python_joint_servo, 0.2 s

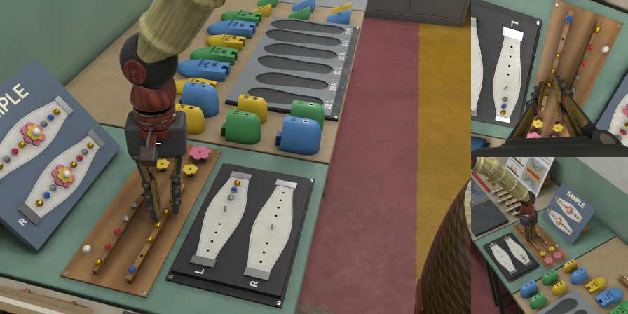R joints 8 31 33 81 1 34 66, 636 -79 41, 0 1 -100, 96 26 1, 21. Torso joints 254. Camera 362 523 651, 19 -77 -62, -97 -23 0
arm.servo_j([0.134, 0.545, 0.570, 1.421, 0.014, 0.596, 1.160])
arm.gripper.move(0.021)
torso.move(0.254)

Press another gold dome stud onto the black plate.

arm.servo_j([0.133, 0.547, 0.574, 1.422, 0.014, 0.588, 1.160])
